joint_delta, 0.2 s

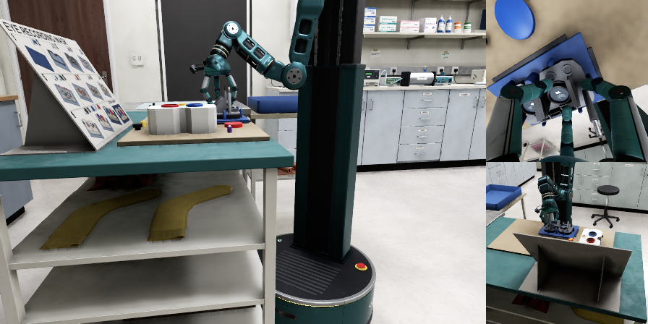R joints 61 3 128 29 -102 147, 277 -243 925, -2 5 -100, -97 23 3, 54, tips 0 -35 153, 30 17 152, -31 18 152. Torso joints 717. Base. Camera 1155 508 1014, -78 -58 -26, -59 80 -1

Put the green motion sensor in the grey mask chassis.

R501528521515452515499t500503500i498499500m502499501 B500500500
